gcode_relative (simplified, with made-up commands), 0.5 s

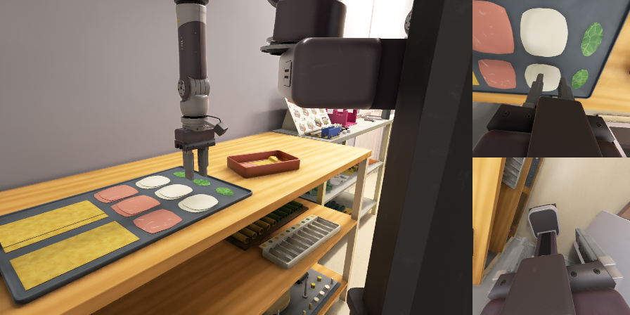R 321 -139 1098, 0 0 -100, 0 -100 0, 94. L 269 408 938, 0 0 -100, 71 -71 0, 32. Base. Camera -437 267 1195, 96 5 -29, 5 -100 2

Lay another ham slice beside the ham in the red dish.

T1 G91 G1 X0.0 Y0.4 Z0.1
T2 G91 G1 X-99.7 Y51.5 Z-17.0 A0.1 B0.0 C5.8 S32.1
